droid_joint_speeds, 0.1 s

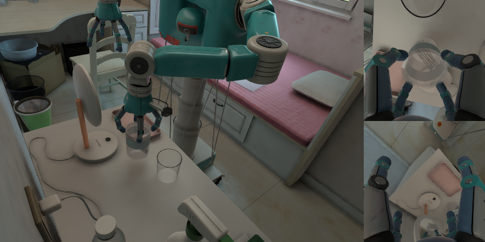R joints 92 20 -63 79 90 -100 -13, 449 10 269, 0 0 -100, 0 100 0, 126, tips 0 -73 123, 72 0 123, 0 72 123, -72 0 123. L joints 65 59 -63 86 -95 84 105, 519 324 134, 2 -4 -100, 40 91 -3, 69, tips 0 43 123, 43 0 123, 0 -39 123, -40 0 123. Torso joints 480. Camera 772 772 574, -54 -58 -61, -78 61 12

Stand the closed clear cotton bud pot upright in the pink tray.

[0.00, 0.00, 0.00, 0.00, 0.00, 0.00, 0.00, 0.00, 0.000, 0.000, 0.000, 0.000, 0.000, 0.000, 0.000, 0.000, 0.000, 0.000, 0.000, 0.000, 0.06, -0.08, -0.09, 0.68, -0.08, 0.03, 0.77, 0.57, 0.000, 0.000, 0.000, 0.000, 0.000, 0.000, 0.000, 0.000, 0.000, 0.000, 0.000, 0.000, -0.002]
